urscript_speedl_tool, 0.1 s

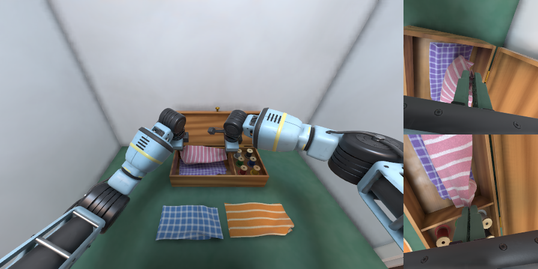R 123 456 467, 1 94 33, 0 -33 94, 2. L -99 444 469, 0 94 35, 1 -35 94, 8. Base. Head 0 38. Camera 608, 0 62 79, 100 0 0

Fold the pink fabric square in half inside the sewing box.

speedl(in_tool([-0.001, 0.049, -0.079, -0.19, 0.00, 0.00]), a=5) # right
rq_move(255) # right
speedl(in_tool([0.000, 0.046, -0.070, -0.21, 0.00, 0.00]), a=5) # left
rq_move(241) # left
set_base([0.000, 0.000, 0.00])
set_head([0.00, 0.00])
